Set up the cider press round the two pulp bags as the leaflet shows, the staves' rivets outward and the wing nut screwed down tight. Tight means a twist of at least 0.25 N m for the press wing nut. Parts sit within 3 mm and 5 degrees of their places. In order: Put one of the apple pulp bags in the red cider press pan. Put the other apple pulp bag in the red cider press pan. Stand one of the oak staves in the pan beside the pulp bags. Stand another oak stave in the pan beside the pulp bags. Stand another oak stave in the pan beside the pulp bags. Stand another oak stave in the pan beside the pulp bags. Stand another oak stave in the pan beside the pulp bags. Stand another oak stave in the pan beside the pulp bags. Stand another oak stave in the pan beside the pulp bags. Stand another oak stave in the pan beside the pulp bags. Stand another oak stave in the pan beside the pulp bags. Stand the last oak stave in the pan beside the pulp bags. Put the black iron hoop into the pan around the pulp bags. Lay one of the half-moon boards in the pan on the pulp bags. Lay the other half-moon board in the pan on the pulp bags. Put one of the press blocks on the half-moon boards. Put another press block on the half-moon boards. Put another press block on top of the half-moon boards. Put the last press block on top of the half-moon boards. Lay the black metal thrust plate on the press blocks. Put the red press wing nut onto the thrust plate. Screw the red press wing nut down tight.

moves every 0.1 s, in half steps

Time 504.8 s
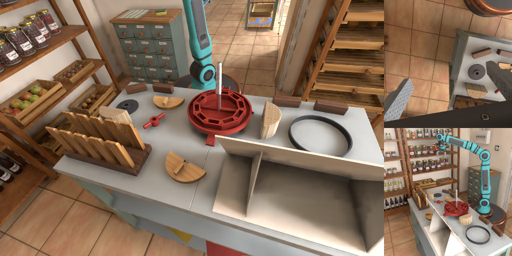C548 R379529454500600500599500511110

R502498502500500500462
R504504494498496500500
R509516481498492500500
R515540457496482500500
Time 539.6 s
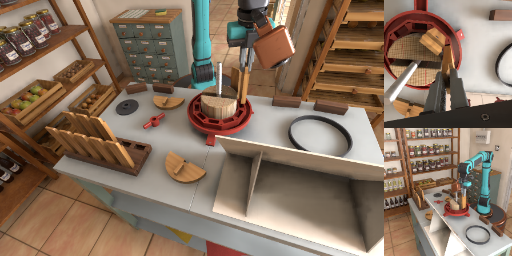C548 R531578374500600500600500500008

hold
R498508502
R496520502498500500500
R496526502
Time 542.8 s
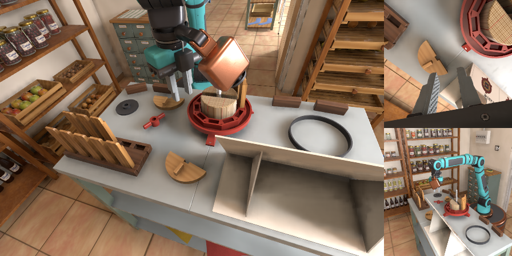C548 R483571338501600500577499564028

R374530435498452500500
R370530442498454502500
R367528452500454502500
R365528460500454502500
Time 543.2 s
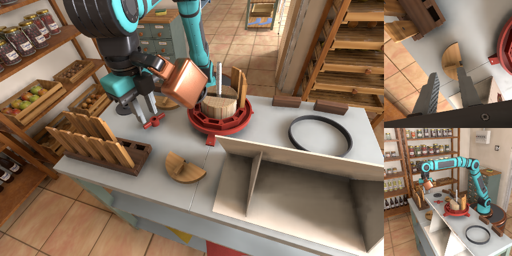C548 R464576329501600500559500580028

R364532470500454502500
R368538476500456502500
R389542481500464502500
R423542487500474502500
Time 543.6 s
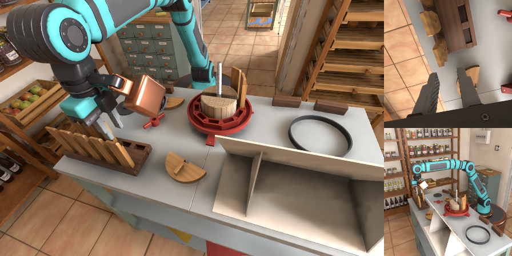C548 R439583324500600500535500594028

R458534495500486500500
hold
R494504502
hold
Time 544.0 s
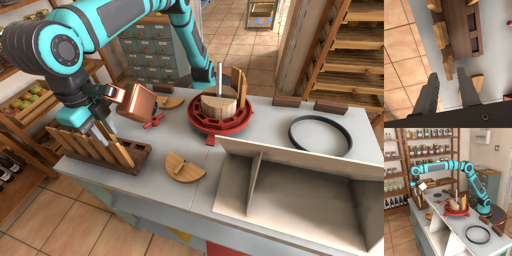C548 R436587323501600500531500595028

hold
hold
R504496502
R506496502
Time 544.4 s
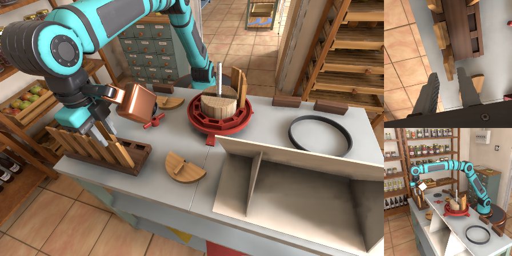C548 R436587323500600500531500595028

hold
hold
hold
R500506504500500502500
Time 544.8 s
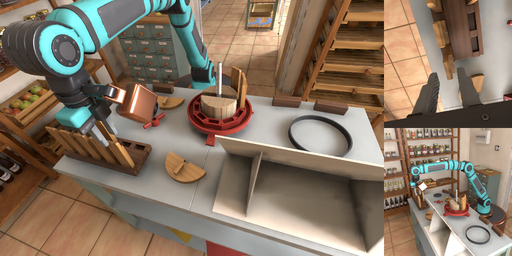C548 R436587323500600500531500595028

R500516504
R500528504
R502534502
R502534502
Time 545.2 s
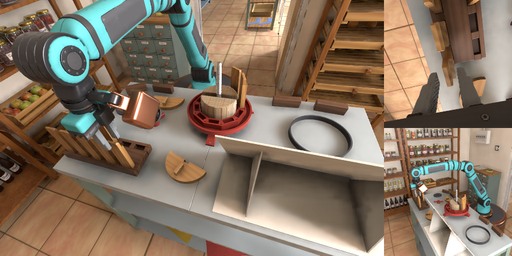C548 R436592323500600501531500595028

R502528502
hold
R502504504498500500472
hold
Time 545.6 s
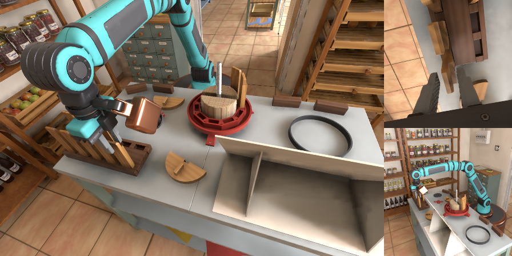C548 R436595323500600500531500595016

hold
hold
R500494500
R500478502
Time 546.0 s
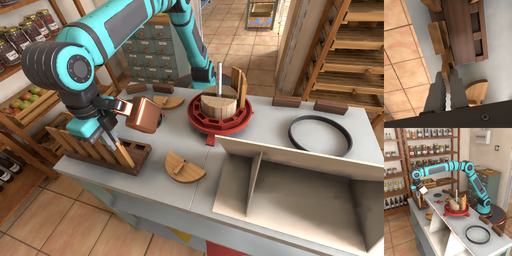C548 R436595323500600500531500595008

R502456504
R509422512
R520394525
R537382550
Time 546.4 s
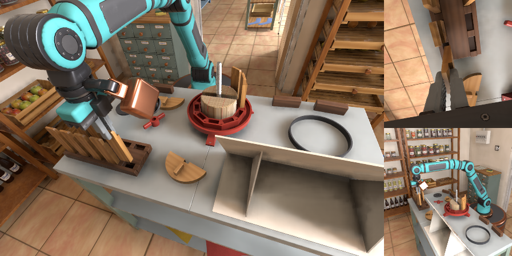C548 R437583325500600499531501595008

R557388579
R576412606
R587434621
R594460629
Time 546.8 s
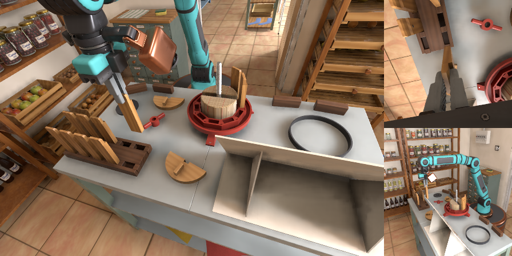C548 R449569342499600499531501595008

R596476633
R598486632
R602490632
R606492630
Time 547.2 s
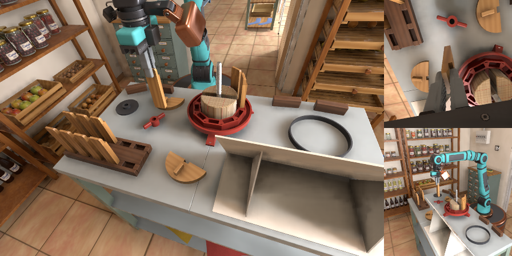C548 R463567361499600499531501595008

R610492626
R615492619
R621492613
R630494604
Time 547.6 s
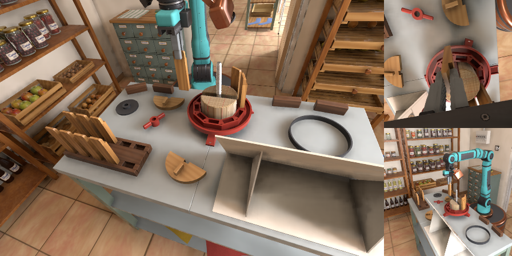C548 R485566384499600499531501595008

R636494594
R643500578
R644510560
R624532529
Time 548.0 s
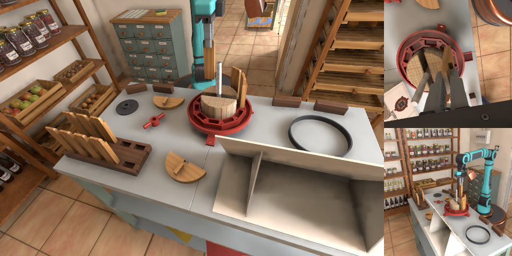C548 R508567397499600499531501595008

R594552502
R553560479
R522554471
R505532478500500498500
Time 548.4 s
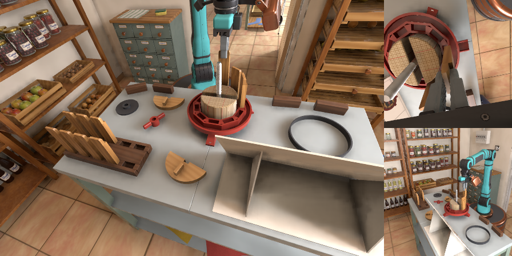C548 R518576394499600500531500595008

hold
hold
hold
hold
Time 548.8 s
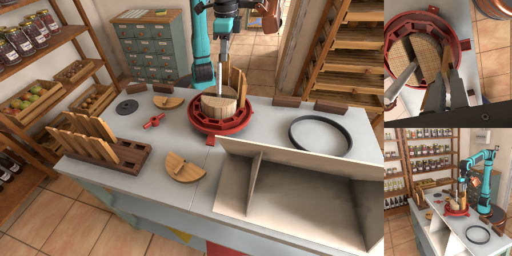C548 R517577393500600500531500595008

hold
hold
R498500500
hold
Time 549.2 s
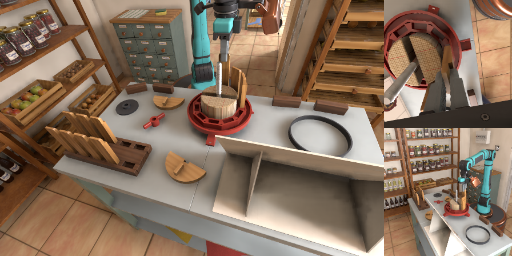C548 R517578393500600500531500595008

hold
hold
hold
R500508500
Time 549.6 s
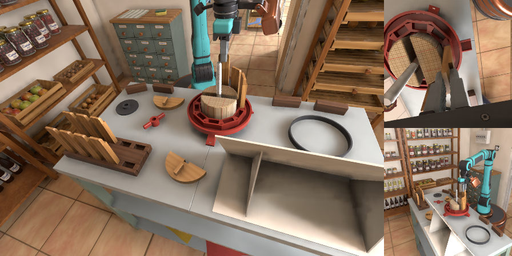C548 R517578393500600500531500595008

R500518498
R500526498
R500526500
R500528502
